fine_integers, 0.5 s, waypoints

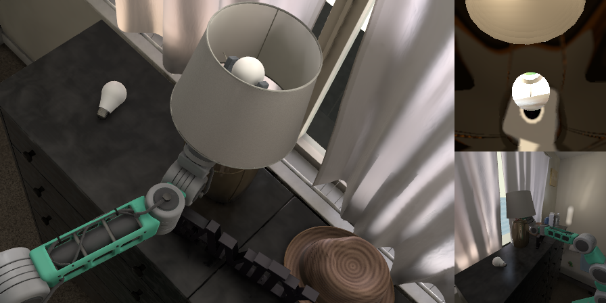R 477 -530 402, 43 -34 84, 75 65 -12, 65. Camera -160 -346 1271, 48 -15 -87, -2 -99 16
47736,-53012,40150,1366,5838,-8628,6511

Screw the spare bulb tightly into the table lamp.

47500,-53141,40136,166,5790,-4858,5611
